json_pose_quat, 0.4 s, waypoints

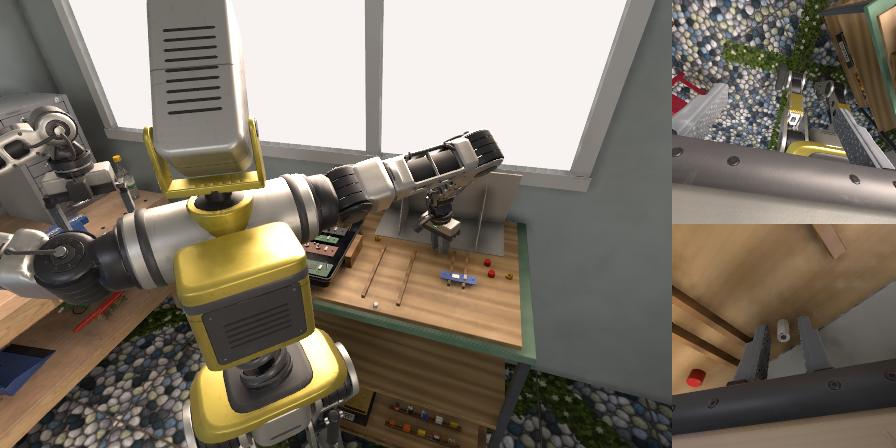R 228 -628 36, 4 -16 -99, 97 26 0, 30. L 290 229 370, 0 0 -100, 0 -100 0, 110. Base. Camera -498 26 768, 77 -32 -56, -41 -91 -5
{"right": {"position": [0.228, -0.628, 0.036], "rotation": [0.062, 0.607, 0.791, -0.051], "gripper": 0.030}, "left": {"position": [0.290, 0.229, 0.370], "rotation": [0.000, -1.000, -0.001, -0.002], "gripper": 0.110}, "base": [0.000, 0.000, 0.000]}

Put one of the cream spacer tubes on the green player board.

{"right": {"rotation": [0.063, 0.607, 0.791, -0.051], "gripper": 0.000}, "left": {"rotation": [0.001, -1.000, 0.000, -0.002]}}
